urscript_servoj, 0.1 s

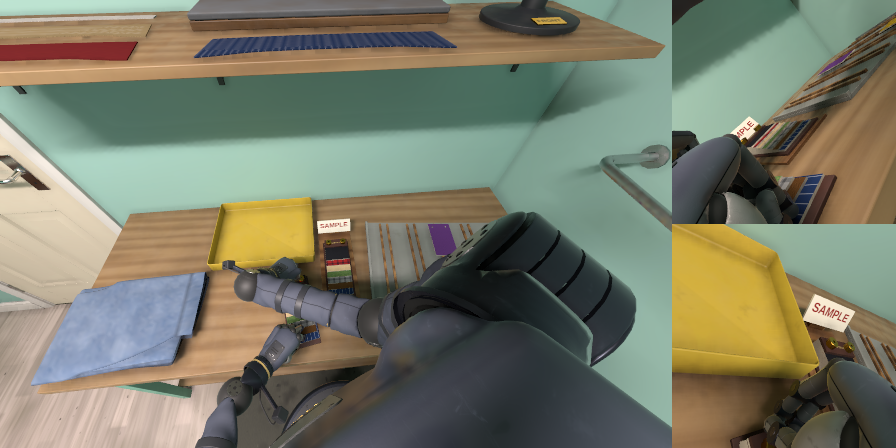R joints 13 2 -31 76 -31 -95 102, 482 -177 46, 2 -5 -100, 31 -95 5, 0, tips 26 52 118, 23 58 125, 5 52 123, -10 43 56, -22 42 50. L joints 1 12 -48 76 91 -29 -94, 315 -107 16, 12 -49 -86, -20 84 -50, 0, tips 21 -44 80, 17 -50 125, 6 -44 74, -10 -40 66, -22 -38 60. Torso joints 871. Base. Head -42 52. Camera 105 -50 796, 46 -41 -79, -67 -74 0
servoj([0.2350, 0.0293, -0.5485, 1.3178, -0.5362, -1.6497, 1.7729]) # right
rq_move(255) # right
set_thumb([0.026, 0.052, 0.118]) # right
set_index([0.023, 0.058, 0.125]) # right
set_middle([0.005, 0.052, 0.123]) # right
set_ring([-0.010, 0.043, 0.056]) # right
set_little([-0.022, 0.042, 0.050]) # right
servoj([0.0118, 0.2011, -0.8389, 1.3286, 1.5838, -0.5058, -1.6462]) # left
rq_move(255) # left
set_thumb([0.021, -0.044, 0.080]) # left
set_index([0.017, -0.050, 0.125]) # left
set_middle([0.006, -0.044, 0.074]) # left
set_ring([-0.010, -0.040, 0.066]) # left
set_little([-0.022, -0.038, 0.060]) # left
set_torso([0.871])
set_base([0.000, 0.000, 0.0000])
set_head([-0.7347, 0.9060])

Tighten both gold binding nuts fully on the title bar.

servoj([0.2376, 0.0276, -0.5489, 1.3153, -0.5362, -1.6505, 1.7729]) # right
set_thumb([0.019, 0.063, 0.112]) # right
set_index([0.021, 0.043, 0.119]) # right
set_middle([0.006, 0.043, 0.118]) # right
set_ring([-0.010, 0.043, 0.055]) # right
set_little([-0.021, 0.041, 0.051]) # right
servoj([0.0141, 0.1940, -0.8377, 1.3080, 1.5865, -0.5063, -1.6577]) # left
set_index([0.016, -0.054, 0.125]) # left
set_middle([0.007, -0.044, 0.074]) # left
set_ring([-0.010, -0.040, 0.067]) # left
set_base([0.000, 0.000, 0.0002])
